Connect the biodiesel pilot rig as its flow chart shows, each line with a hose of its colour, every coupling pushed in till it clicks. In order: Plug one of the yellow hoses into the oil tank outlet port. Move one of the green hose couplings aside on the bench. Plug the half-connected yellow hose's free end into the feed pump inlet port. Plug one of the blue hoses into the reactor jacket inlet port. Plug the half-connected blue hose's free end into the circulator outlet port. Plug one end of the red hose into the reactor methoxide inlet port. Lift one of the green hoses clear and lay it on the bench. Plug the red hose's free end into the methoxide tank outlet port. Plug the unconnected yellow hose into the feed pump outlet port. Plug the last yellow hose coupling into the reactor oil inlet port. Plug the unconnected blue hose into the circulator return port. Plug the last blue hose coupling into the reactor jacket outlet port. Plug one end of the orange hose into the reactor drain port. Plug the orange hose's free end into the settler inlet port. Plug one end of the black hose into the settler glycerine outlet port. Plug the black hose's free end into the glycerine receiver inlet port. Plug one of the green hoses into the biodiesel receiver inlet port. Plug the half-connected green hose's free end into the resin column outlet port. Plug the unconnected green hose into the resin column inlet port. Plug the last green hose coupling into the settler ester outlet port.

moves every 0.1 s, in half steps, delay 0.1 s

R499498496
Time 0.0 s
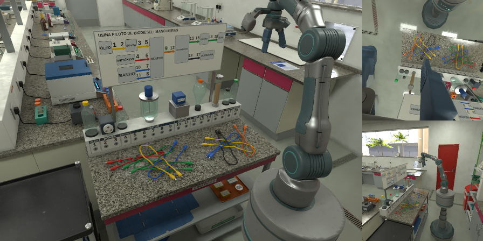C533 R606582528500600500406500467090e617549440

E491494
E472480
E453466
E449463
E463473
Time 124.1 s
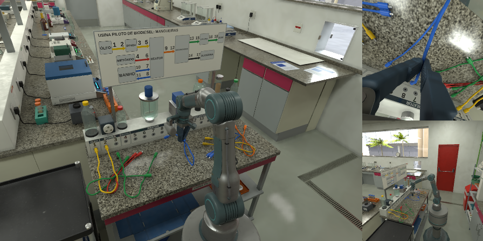C533 R508707507496600505420499439003e542601423

R500586480495514506500
R509578470494510508500
R515572467493506510500
R515564469495504511500
R516558472496506510500
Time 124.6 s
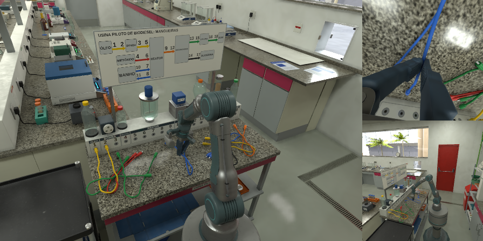C533 R508729502490599500415491448003e539604432

R511542479496504507500
R508528484498502503500
R503514490
hold
hold
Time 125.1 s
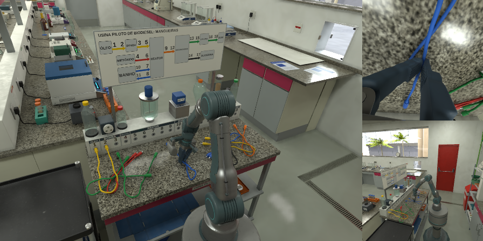C533 R510738498486599498414486450003e539606436

R501496498
hold
hold
R498494496499500502521
R496492495
hold
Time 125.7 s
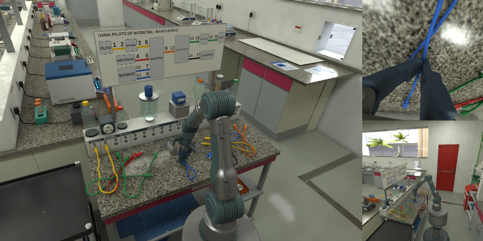C533 R510737498485599498415486450003e539606436

hold
hold
R500478500
R499456502
R494438517
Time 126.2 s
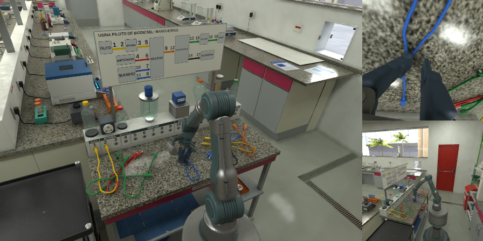C533 R510736497485599497415486450024e540605435

R487436537502500501503
R477444565501500503500
R470454585500500504500
R468462593500498504500
R471464587501498505500
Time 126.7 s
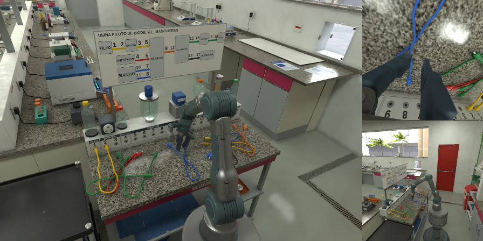C533 R506722507484599498415485450027e540606436

R475468571
R480474558502500504500
R484482542
R490488527
R495492511
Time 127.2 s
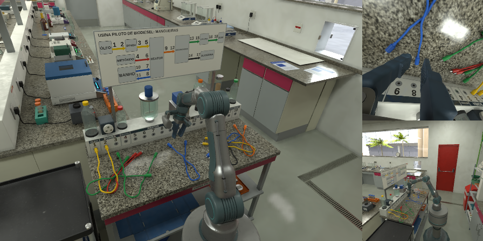C533 R499714528480598498416482449027e537611447

hold
R500496500
hold
hold
hold
R494514499500498500500
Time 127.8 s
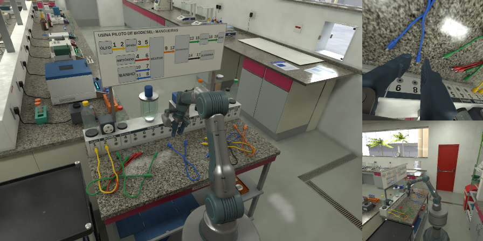C533 R499714530480598498416482449027e536612448

R487532502500494500500
R479552503500492500500
R476562504502490501500
R477562502502490501500
R480556501500492500500
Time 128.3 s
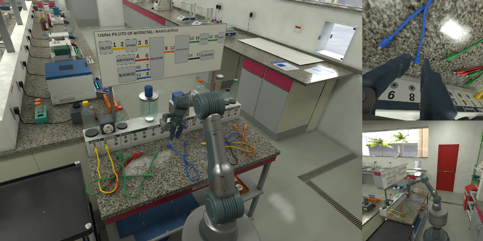C533 R495723531480598497419482445027e534616453

R486550499500494500500
R490544500
R496538499
R498530499
R501524498
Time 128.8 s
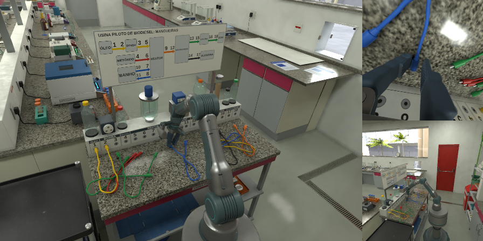C533 R491737531480598496421482441027e530621459

R501516498
hold
R500504497
hold
R500504497499500502500
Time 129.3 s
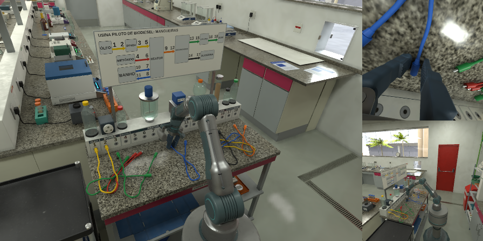C533 R491740531481598497421483441027e529623460

hold
hold
R500504497499500502474
hold
hold
